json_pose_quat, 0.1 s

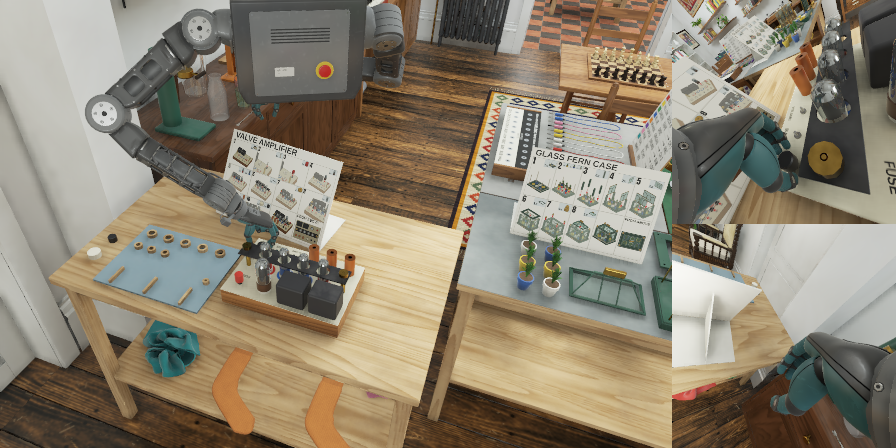R 378 76 1054, 0 -1 -100, -17 99 -1, 34, tips 15 22 125, 24 72 126, 7 71 126, -10 40 66. L -171 141 897, -1 1 -100, -13 99 1, 37, tips 15 -21 124, 24 -73 126, 6 -73 125, -10 -40 66. Base. Camera -1348 141 1936, 76 -15 -63, -17 -98 3
{"right": {"position": [0.378, 0.076, 1.054], "rotation": [0.000, 0.086, -0.996, 0.004], "gripper": 0.034, "thumb": [0.015, 0.022, 0.125], "index": [0.024, 0.072, 0.126], "middle": [0.007, 0.071, 0.126], "ring": [-0.010, 0.040, 0.066]}, "left": {"position": [-0.171, 0.141, 0.897], "rotation": [0.006, 0.064, -0.998, -0.004], "gripper": 0.037, "thumb": [0.015, -0.021, 0.124], "index": [0.024, -0.073, 0.126], "middle": [0.006, -0.073, 0.125], "ring": [-0.010, -0.040, 0.066]}, "base": [0.000, 0.000, 0.000]}

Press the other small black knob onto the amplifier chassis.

{"right": {"thumb": [0.014, 0.022, 0.125]}, "left": {"position": [-0.171, 0.140, 0.921], "thumb": [0.016, -0.021, 0.124], "ring": [-0.010, -0.041, 0.065]}}
